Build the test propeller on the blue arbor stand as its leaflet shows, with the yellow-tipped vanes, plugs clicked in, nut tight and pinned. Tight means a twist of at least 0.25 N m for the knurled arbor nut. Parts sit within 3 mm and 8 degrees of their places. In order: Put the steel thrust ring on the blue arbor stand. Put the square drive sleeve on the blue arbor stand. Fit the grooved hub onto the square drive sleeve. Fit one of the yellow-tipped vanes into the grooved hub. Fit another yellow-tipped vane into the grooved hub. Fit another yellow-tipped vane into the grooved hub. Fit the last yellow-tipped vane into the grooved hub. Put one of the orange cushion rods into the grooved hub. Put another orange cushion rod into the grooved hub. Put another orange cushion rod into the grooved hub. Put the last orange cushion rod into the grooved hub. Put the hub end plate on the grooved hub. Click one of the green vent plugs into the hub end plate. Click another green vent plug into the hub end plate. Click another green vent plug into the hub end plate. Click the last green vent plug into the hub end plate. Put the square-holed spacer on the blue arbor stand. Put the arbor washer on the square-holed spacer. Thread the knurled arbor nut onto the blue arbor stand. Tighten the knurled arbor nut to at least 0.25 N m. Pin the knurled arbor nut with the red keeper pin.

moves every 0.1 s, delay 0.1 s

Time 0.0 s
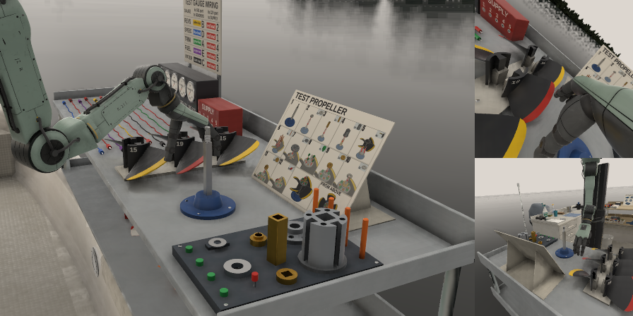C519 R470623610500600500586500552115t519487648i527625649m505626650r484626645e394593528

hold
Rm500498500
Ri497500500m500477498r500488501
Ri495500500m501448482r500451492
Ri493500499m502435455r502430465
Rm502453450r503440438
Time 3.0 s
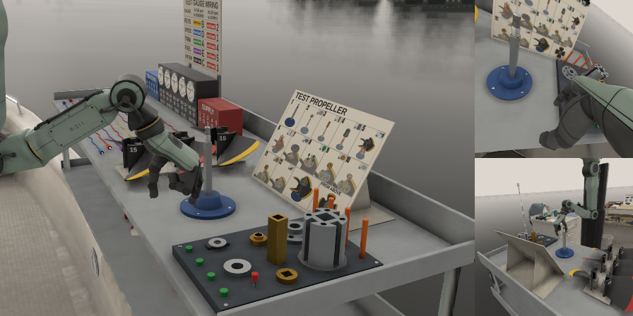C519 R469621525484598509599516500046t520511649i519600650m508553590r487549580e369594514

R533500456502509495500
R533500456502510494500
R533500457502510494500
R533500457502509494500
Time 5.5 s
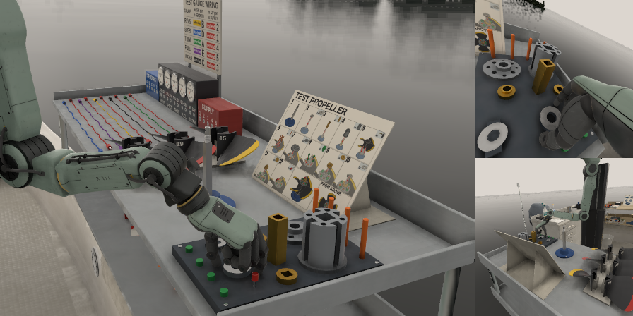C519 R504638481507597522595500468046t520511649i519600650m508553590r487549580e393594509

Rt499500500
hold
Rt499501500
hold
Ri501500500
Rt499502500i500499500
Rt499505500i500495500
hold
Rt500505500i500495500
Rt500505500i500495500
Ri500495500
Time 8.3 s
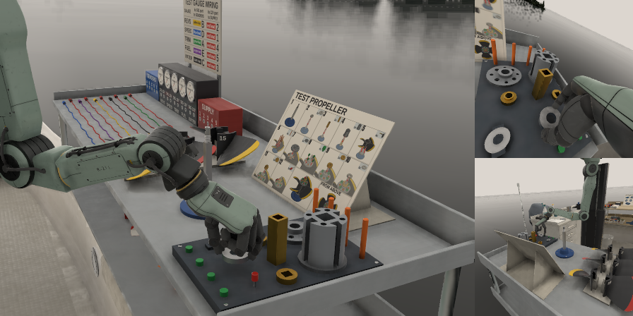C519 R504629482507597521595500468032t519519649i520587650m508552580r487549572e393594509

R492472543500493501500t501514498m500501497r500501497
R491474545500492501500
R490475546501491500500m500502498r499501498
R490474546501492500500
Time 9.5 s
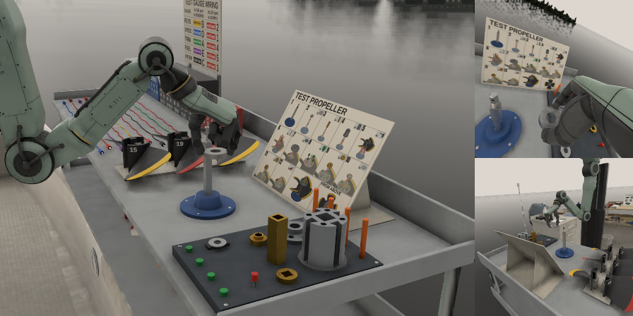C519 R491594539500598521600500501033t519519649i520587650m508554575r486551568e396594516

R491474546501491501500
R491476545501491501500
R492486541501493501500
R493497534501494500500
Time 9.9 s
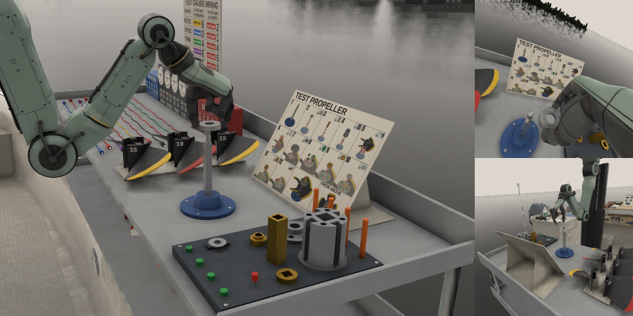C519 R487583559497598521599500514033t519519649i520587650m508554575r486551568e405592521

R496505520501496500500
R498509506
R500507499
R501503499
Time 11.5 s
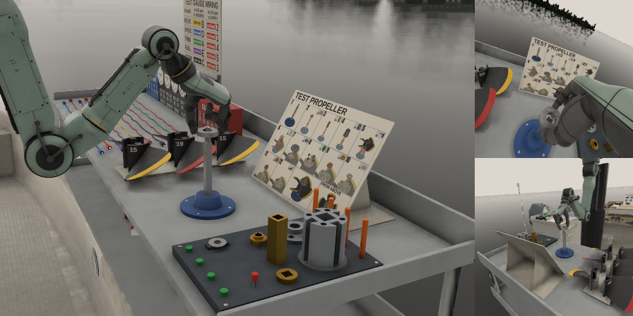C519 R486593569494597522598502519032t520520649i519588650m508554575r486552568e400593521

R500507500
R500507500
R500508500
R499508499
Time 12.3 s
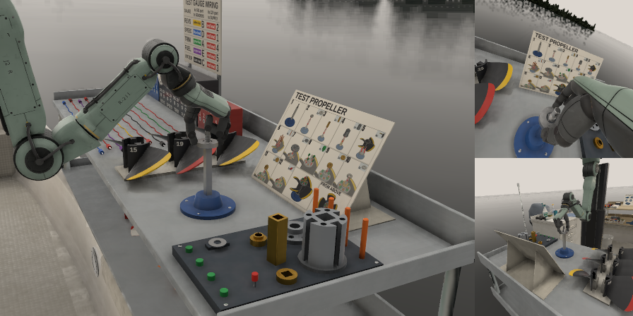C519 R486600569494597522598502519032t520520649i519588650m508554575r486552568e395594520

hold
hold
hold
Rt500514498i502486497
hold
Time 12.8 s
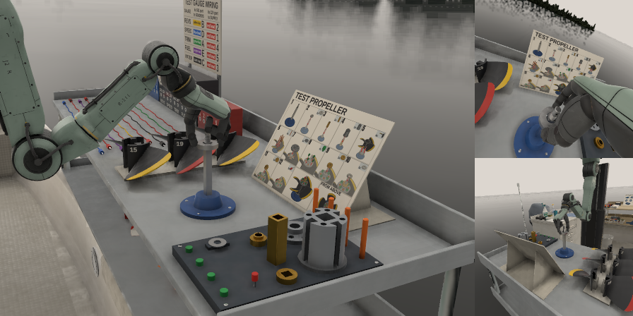C519 R486601569494597522598502519032t520520649i519588650m508554575r486552568e395594519

hold
R500505499505500501500
R500511498509500502500
R501517497513500502500
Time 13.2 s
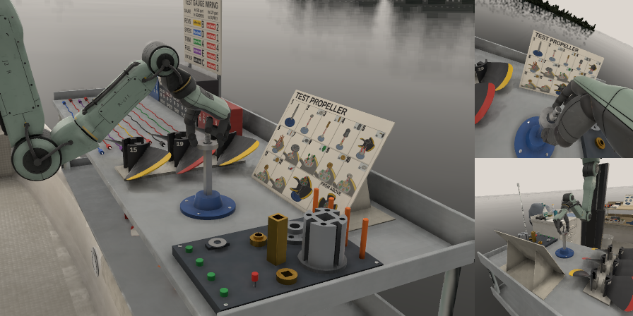C519 R486602569493597525598502519032t519520649i519587650m508554575r486552568e394594519

R501519496515501502500
R500522497512501502500
R500523498508501501500
R500527499504500501500
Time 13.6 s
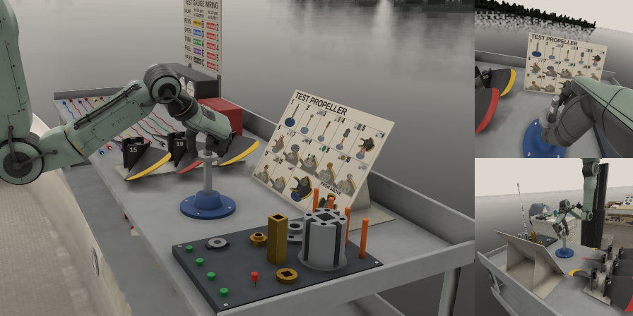C519 R486610568490590543598502519032t519520649i519587650m508554575r486552568e386595515

R500531500
R500532500
R499531500
R499527500
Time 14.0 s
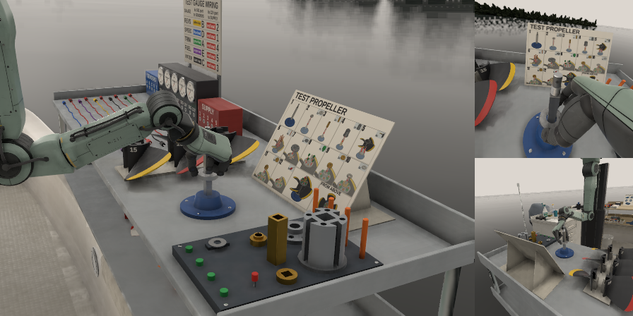C519 R486623568489588546598502520032t519520649i519587650m508554575r486552568e382595514

R500522500
R500514500
R500508500
R499504500
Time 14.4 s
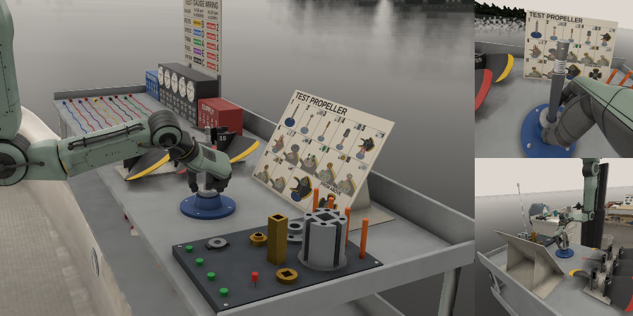C519 R486633568489588546598502520032t519520649i519588650m508554575r486552568e380595514

hold
R500500500
hold
Rt501510499i501490499
Rt500504500i500497500
Rt500499500i500501500
hold
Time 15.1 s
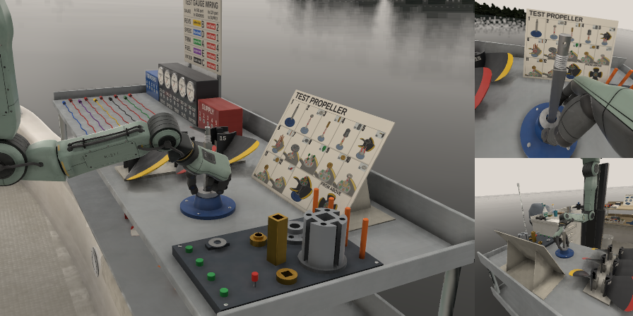C519 R486634568489588546598502519035t519518649i519589650m508554575r486552568e380595514

Ri500501500
Rt500499500i500501500
Rt500497500i500503500
Rt500493500i500508500m500499504r500499503
Ri500509500m500498508r500499506
Rt500497500m500498509r500499506
Rm500499509r500499507
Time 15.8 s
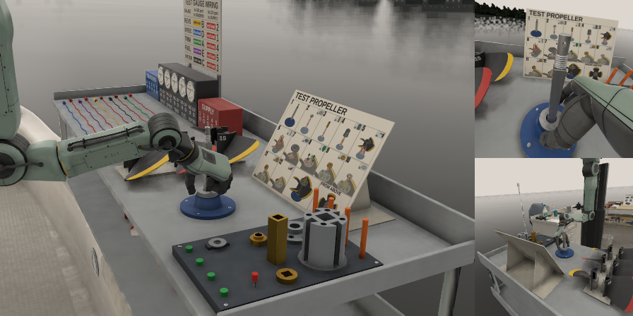C519 R486634568489588546598502519045t519512649i519598650m508553581r486550572e380595514

Rt500501500m500500506r501499506
Rr501498505
Rm500501502
R500499499
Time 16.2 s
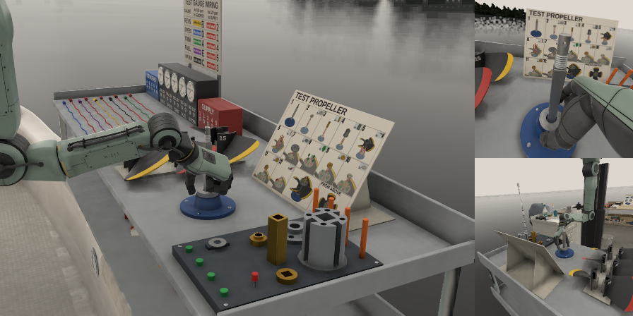C519 R486634568489588546598502519045t519512649i519599650m508552588r487549579e380595514

R501498494m500500501
R502496488
R504492479
R506488472
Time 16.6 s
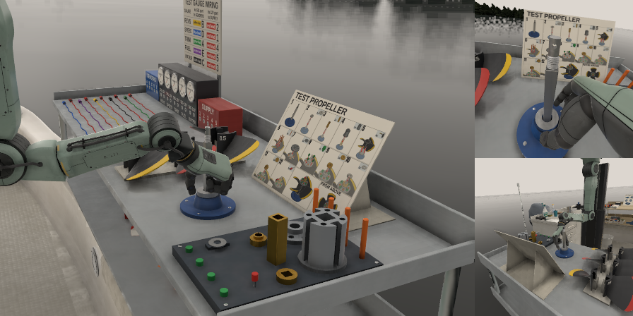C519 R486632565489588546598502519045t519512649i519599650m508552590r487548580e380595514

R506482470500500500500
R505476472
R504479480
R503486488
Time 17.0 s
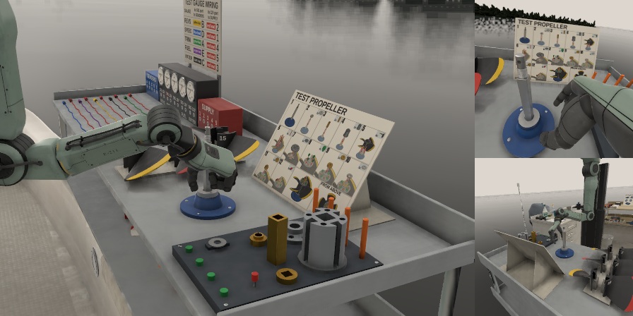C519 R489624552490588546598501519045t519512649i519599650m508552590r487548580e381595514

R502494495
R501498499
R500500500
hold
R500499500
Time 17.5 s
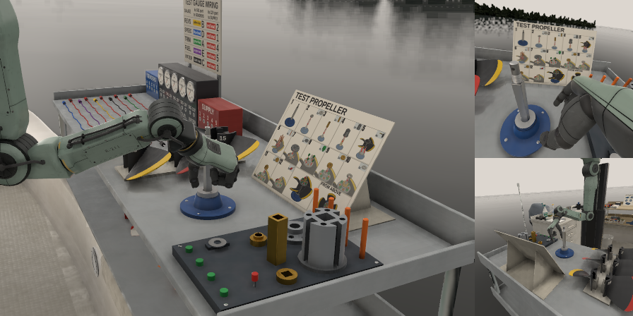C519 R489621550489588546598502519045t519512649i519599650m508552590r487548580e383595514

R500495500e500495500
R500487500e499486500
R500480500e499480500
R500478500e500479500
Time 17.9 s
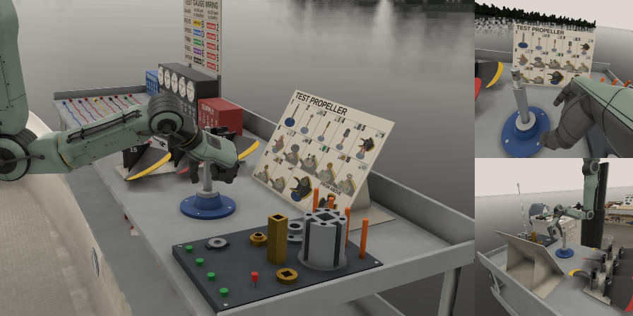C519 R489617550489588546598502519045t519512649i519599650m508552590r487548580e384592514

R500480500e500480500
R500486500e499484500
hold
hold
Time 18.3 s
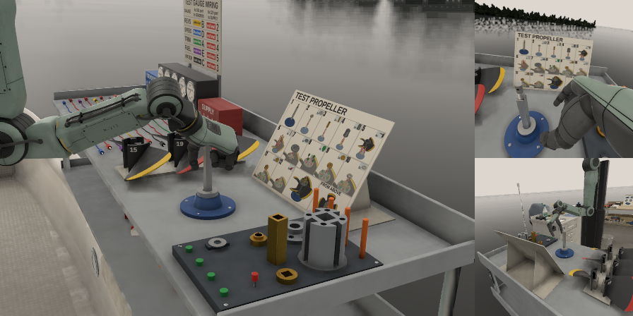C519 R489610550489588546598502519045t519512649i519599650m508552590r487548580e384584514

hold
hold
hold
B497500495
B489500484
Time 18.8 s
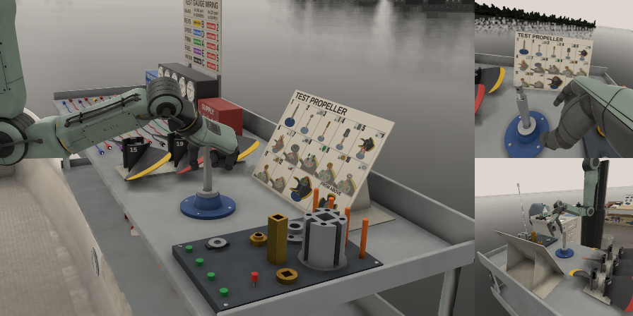C519 R489610550489588546598502519045t519512649i519599650m508552590r487548580e383584514

B480501470
R498498497 B472501458
B466501451
B463502446
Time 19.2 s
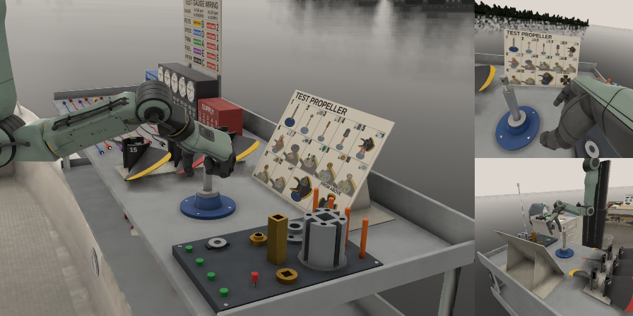C519 R486610536493588546599502511045t519512649i519599650m508552590r487548580e378584509

R499500500 B463502444
B466502450
B470501457
R501500501 B477501467
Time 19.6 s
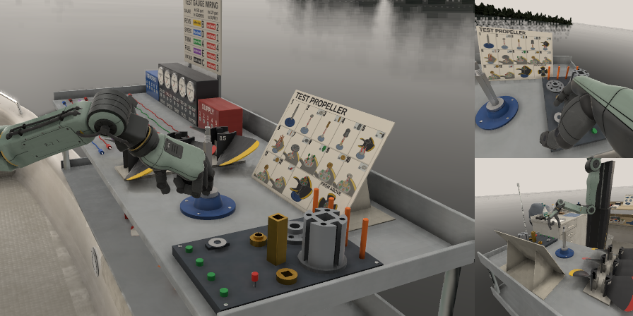C519 R475610508501588547600502495045t519512649i519599650m508552590r487548580e364584500

B486500479
hold
R503501503
hold
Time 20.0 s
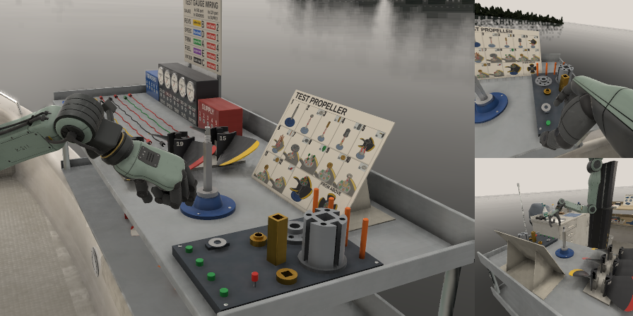C519 R469609497504588547599501488045t519512649i519599650m508552590r487548580e358584497

hold
R498499499
hold
hold
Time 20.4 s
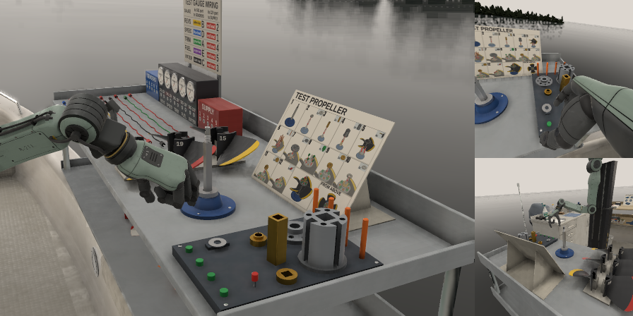C519 R469610498504588547599502488045t519512649i519599650m508552590r487548580e358584497

hold
hold
hold
Ri500501500
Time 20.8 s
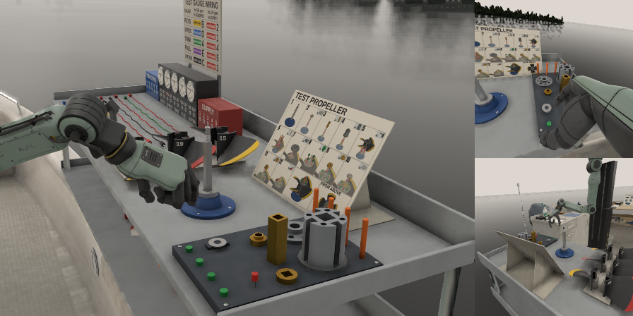C519 R470610498504588547599502488045t519512649i519599650m508552590r487548580e358584497

Rt500496501i502506501m499500508
Rt500488501i505515501m499506529
Rt500480500i507517501m499535552
Rt501480498i509519498m497564550
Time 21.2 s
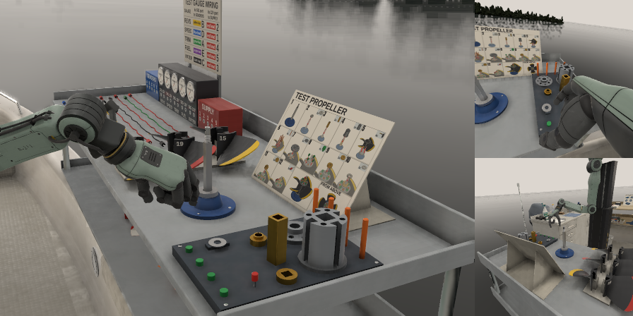C519 R469610498504588547599502488053t519507650i521606651m509552601r487548580e358584497

Ri507512498m498559530
Rm504541507
Rm503518499
Rm503508499
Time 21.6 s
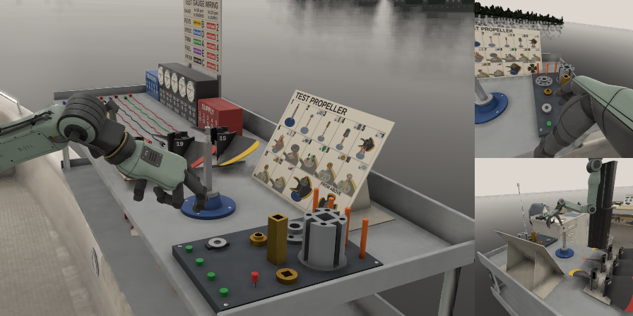C519 R469610498504588547599502488114t520488648i530626649m505617651r487548580e358584497

hold
R502500500500501500500t499507501i500497501m501497500
R507499499498503500500t499510501i500494501m500493500
R514497499496506501500t500512501i500491501m500490500
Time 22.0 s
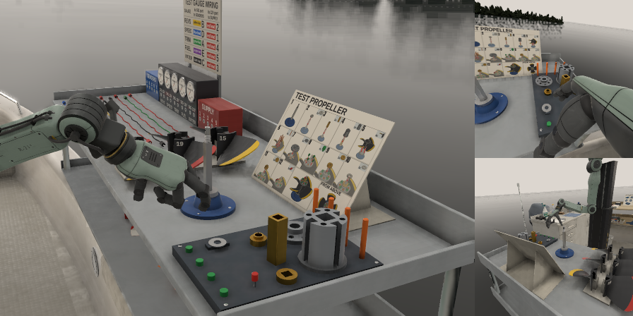C519 R470610498504588547599502487115t520489648i531625649m508625650r487548580e358584497

R522496499494509502500t500511500i500490500m500490500
R528496498493511502500t500511500i500490500m500489500
R530496498493511502500t500511500i500490500m500489500
R529495498493512502500t500511500i500490500m500489500
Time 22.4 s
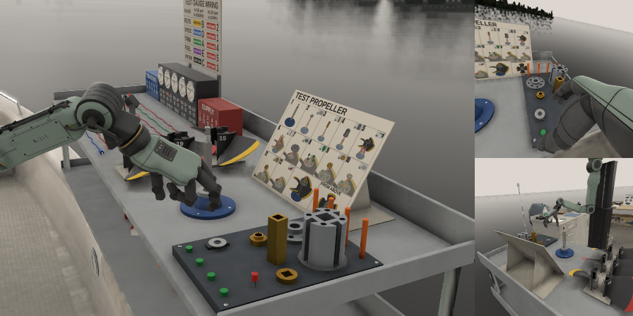C519 R479609497507592539597503475089t520504649i530612650m508612650r487548580e364583495

R529495498492512502500t500511500i500490500m500489500
R529495498492512502500t500510500i500490500m500489500
R530496499493512503500t500509500i500490500m500489500
R530496499493512503500t500501500i500489500m500495500
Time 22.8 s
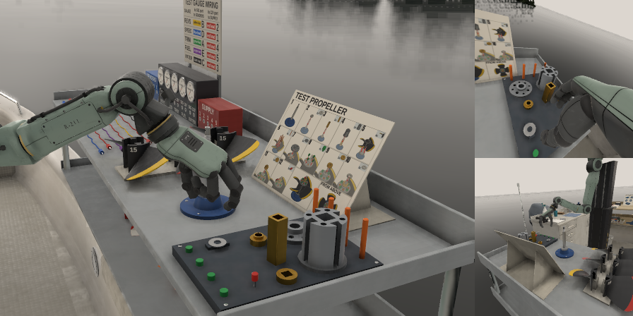C519 R492607495510596527590503457062t519517649i530599650m508598650r487548580e376582495

R530496498492512503500t500501500i500495500m500495500
R530495498493512503500t500502500i500496500m500497500
R530495498493511504500m500497500
R531496498493511504500t500504499i500496499m500498499
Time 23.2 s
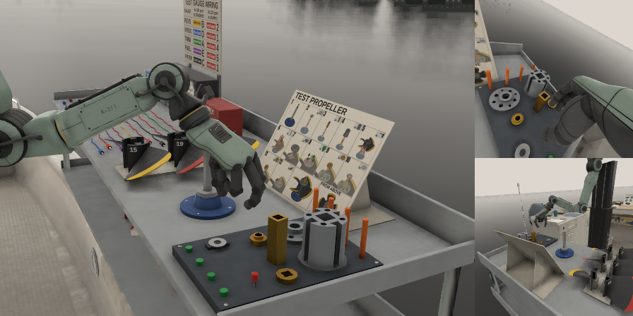C519 R505605494508598515581502441051t520521649i530590650m508590650r487548580e392577498

R531496498494512504500t500501500i500500499m500500499
R530498497494512504500i501500500m500499500
R528506498494511504500i500501500
R523515499495509504500
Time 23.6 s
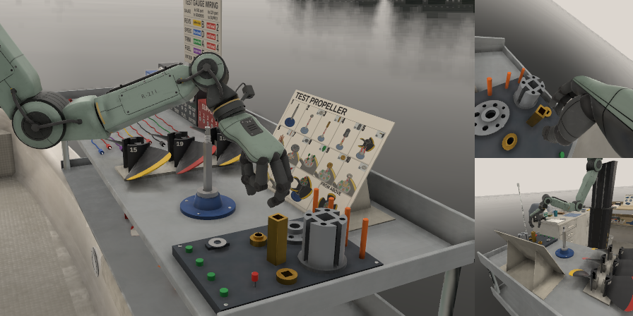C519 R519604492503600505569501428046t520524649i531589650m508589649r487548580e410568501

R512522499
R503526500499501500500m500501500
R499523500
R499516500
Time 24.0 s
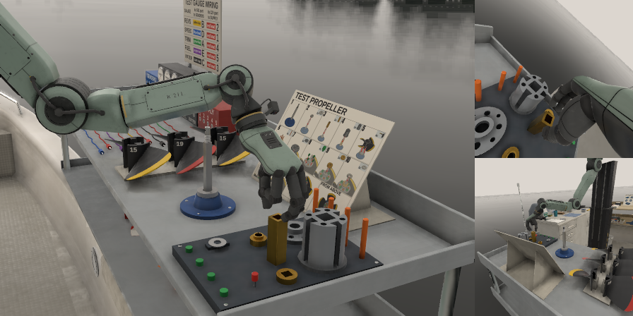C519 R525613492499600500562501422046t520523649i530588650m508588650r487548580e418563504

R499511500
R500508500
hold
R500501499
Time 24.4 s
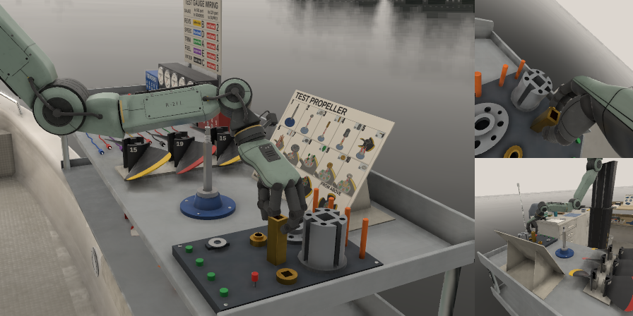C519 R525618492500600500563500422047t520523649i530588650m508589650r487548580e417563504

hold
hold
hold
R500500501t500501500m500499500
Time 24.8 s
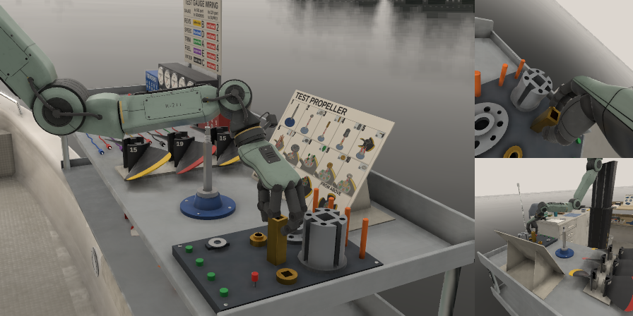C519 R525619491500600500563500422047t520523649i530588650m508589650r487548580e417563503

Rt500505500i500497500m500496500
Ri500496500m500495500
Rt500505500m500495500
Rt500504500i500496500m500495500
Rt500504500i500496500m500495500
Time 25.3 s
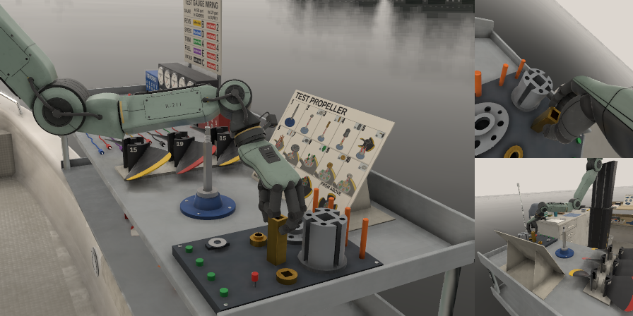C519 R525619492500600500563500422038t520528649i530585650m508584650r487548580e417564503

Rt500504500i500496500m500495500
Rt500505500i500496500m500495500
Rt500505500i500496500m500500499
Rt499500500m500501500
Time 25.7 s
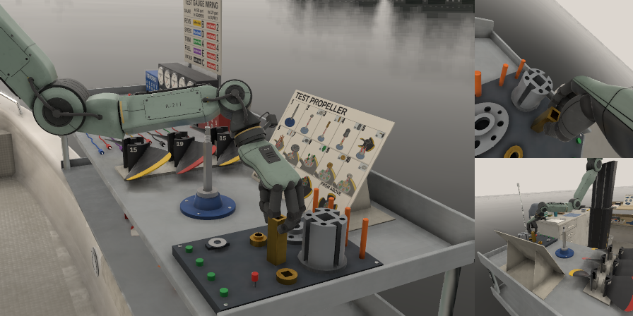C519 R525619492500600500563500422029t520532649i530580650m508579650r487548580e417564503

Rt500503499i500499500m500497499
Rt501515495i499494498m500490497r500501498
Rt503528491i499488496m499486495r500500496
Rt503533488i498485495m499484494
Rr500500496
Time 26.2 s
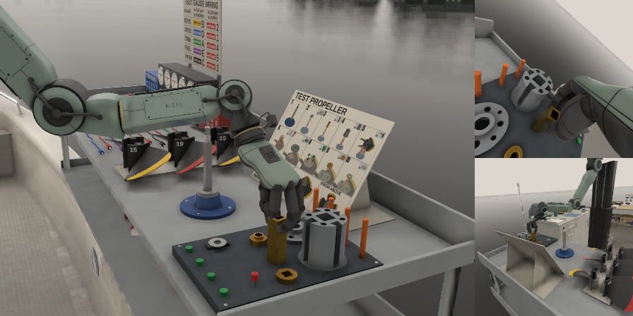C519 R525619492500600500563500422025t520535648i530579649m508578650r487549578e417564503

R500495500m499484494r500500497
R500489500r500500497
R500477501500499500500r500501497
R497465504500498500500
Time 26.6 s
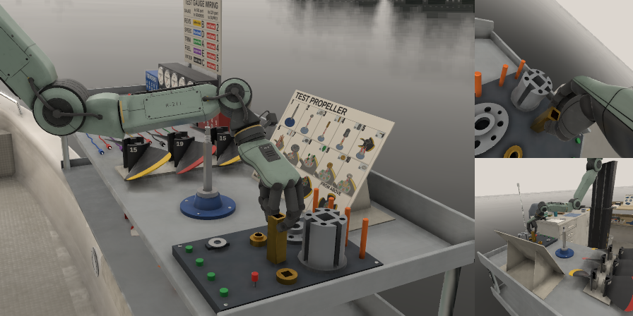C519 R525617492500600500563500422024t520535648i530578649m508578650r487548573e417564503

R492462515500493500500r500501497
R486467527500487500500
R482473533500484500500r500501497
R482475536500482500500
